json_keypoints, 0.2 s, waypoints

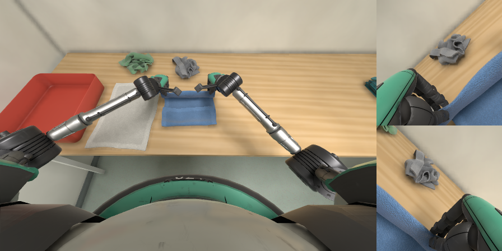R 565 -110 888, 23 0 -97, 96 13 23, 2, tips 15 35 126, 21 50 126, 3 53 128, -13 48 121, -28 49 109. L 550 113 889, 24 0 -97, -96 13 -24, 2, tips 15 -37 126, 22 -54 127, 4 -54 127, -12 -47 122, -28 -49 109. Base. Head 0 57. Camera 93 0 1355, 49 0 -87, 0 -100 0
{"right": {"points": [537.1, -110.4, 1004.4, 554.2, -111.8, 885.1, 575.3, -108.9, 890.1], "thumb": [14.8, 34.8, 125.6], "index": [21.2, 50.4, 125.5], "middle": [3.5, 53.0, 127.6], "ring": [-12.8, 47.5, 121.2], "little": [-28.0, 48.6, 109.5]}, "left": {"points": [520.8, 113.2, 1005.6, 539.4, 114.8, 886.5, 560.5, 111.9, 891.8], "thumb": [15.0, -36.9, 125.5], "index": [21.9, -53.5, 126.6], "middle": [3.9, -54.3, 126.9], "ring": [-12.5, -47.0, 122.2], "little": [-28.0, -49.0, 108.7]}, "base": [0.0, 0.0, 0.000], "head": [0.002, 0.999]}

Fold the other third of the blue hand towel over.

{"right": {"points": [503.1, -109.6, 1000.7, 527.2, -111.9, 882.7, 546.2, -109.2, 888.3], "thumb": [16.0, 52.2, 120.3], "index": [20.7, 41.3, 122.3], "middle": [4.4, 46.6, 124.3], "ring": [-12.8, 47.3, 121.1], "little": [-27.9, 48.5, 109.5]}, "left": {"points": [486.7, 112.2, 1001.8, 512.5, 113.6, 884.1, 531.4, 111.0, 890.0], "thumb": [16.6, -54.1, 119.9], "index": [20.3, -41.8, 123.0], "middle": [3.8, -47.6, 123.7], "ring": [-12.4, -46.5, 122.0], "little": [-27.9, -49.8, 108.7]}, "base": [0.1, 0.0, 0.000]}
